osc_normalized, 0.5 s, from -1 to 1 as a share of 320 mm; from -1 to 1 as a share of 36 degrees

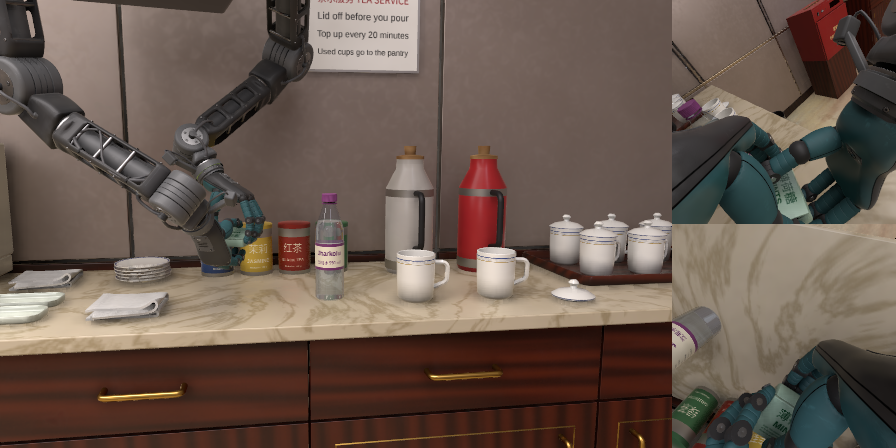R 8 147 134, -80 59 0, -1 0 -100, 42, tips 15 16 125, 21 75 126, 4 71 125, -12 71 122. L 19 134 142, 14 -4 -99, -60 -80 -5, 55, tips 14 -11 124, 21 -81 125, 4 -81 125, -13 -81 121. Base. Camera 1098 -53 317, -93 35 -14, 36 93 0

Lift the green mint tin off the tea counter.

[0.000, 0.000, 0.000, 0.000, 0.000, 0.000, 0.57, 0.000, 0.031, 0.000, 0.000, -0.034, 0.000, 0.000, -0.024, 0.000, 0.000, -0.024, 0.000, 0.000, 0.000, 0.000, 0.000, 0.000, 0.000, 0.17, 0.005, 0.000, -0.001, 0.000, 0.000, 0.000, 0.000, 0.000, 0.000, 0.000, 0.000, 0.000, 0.000, 0.000, 0.000]
